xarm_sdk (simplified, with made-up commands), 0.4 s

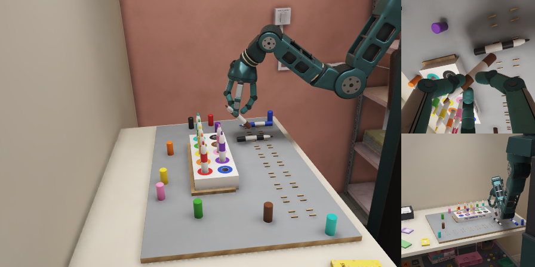R 490 -230 138, 21 2 -98, -43 90 -7, 19, tips 0 -14 152, 19 11 152, -15 9 154. Camera 947 638 498, -32 -85 -41, -93 38 -6
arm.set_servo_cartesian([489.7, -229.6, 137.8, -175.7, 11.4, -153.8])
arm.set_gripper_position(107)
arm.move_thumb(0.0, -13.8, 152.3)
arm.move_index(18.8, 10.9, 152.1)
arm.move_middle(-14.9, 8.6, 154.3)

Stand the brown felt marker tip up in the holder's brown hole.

arm.set_servo_cartesian([551.2, -189.6, 156.7, -152.5, 36.3, -143.9])
arm.set_gripper_position(23)
arm.move_thumb(0.0, -5.2, 148.0)
arm.move_index(19.0, 11.2, 152.3)
arm.move_middle(-1.4, 0.9, 147.0)
